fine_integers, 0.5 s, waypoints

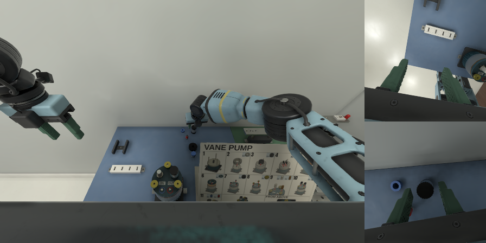R 605 -71 59, 29 4 -96, 14 -99 0, 46. L 327 331 329, 0 0 -100, 2 -100 0, 60. Base. Head 0 46. Camera 95 0 622, 70 0 -72, 0 -100 0
60502,-7061,5890,-30806,-2108,-4533,4635,32704,33067,32856,31403,267,15,6015,0,0,0,0,8003

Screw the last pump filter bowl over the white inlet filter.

60433,-7070,5126,-30804,-2129,-4556,4635,32694,33066,32874,31402,268,21,6015,6,-10,0,0,7998
